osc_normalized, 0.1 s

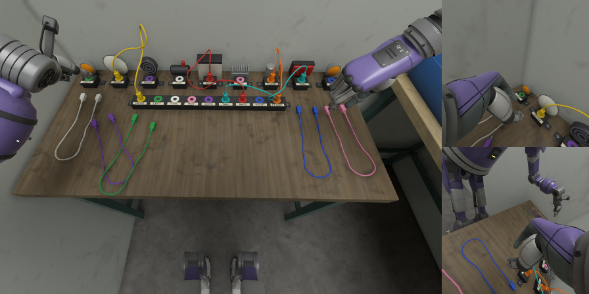R 431 -272 166, 9 2 -100, -27 96 -1, 14, tips 15 26 124, 15 68 125, 7 43 74, -10 40 66. L 572 387 137, 56 -18 -81, -35 -94 -3, 14, tips 15 -26 125, 15 -67 125, 7 -43 74, -10 -40 66. Base. Head 0 62. Camera 155 0 483, 47 0 -88, 0 -100 0

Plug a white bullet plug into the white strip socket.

[0.000, 0.000, 0.000, 0.000, 0.000, 0.000, 0.71, 0.000, 0.000, 0.000, 0.000, 0.000, 0.000, 0.000, 0.000, 0.000, 0.000, 0.000, 0.000, -0.007, 0.022, -0.062, -0.022, -0.025, 0.108, 0.71, 0.000, 0.000, 0.000, 0.000, 0.000, 0.000, 0.000, 0.000, 0.000, 0.000, 0.000, 0.000, 0.000, 0.000, 0.000, 0.000, 0.000]
